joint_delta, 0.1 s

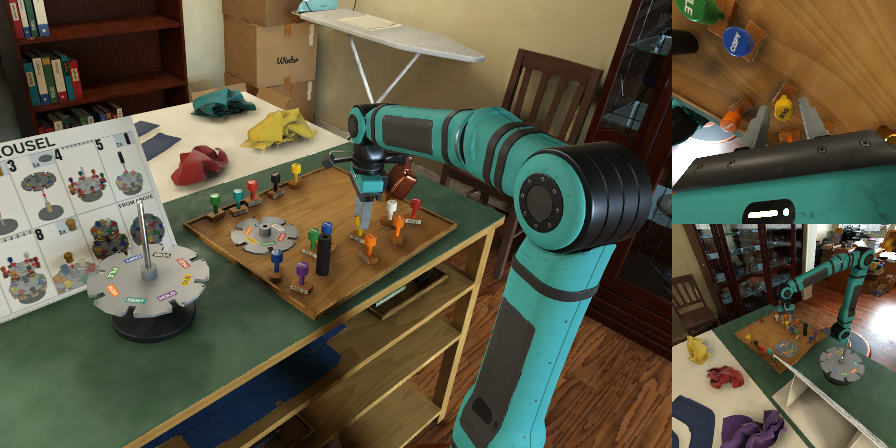R joints 18 -6 114 0 72 102, 555 -162 887, 0 0 -100, 87 -50 0, 42. Camera -179 600 1523, 62 -58 -53, -65 -76 7

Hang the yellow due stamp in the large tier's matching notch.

R499498502499496501460
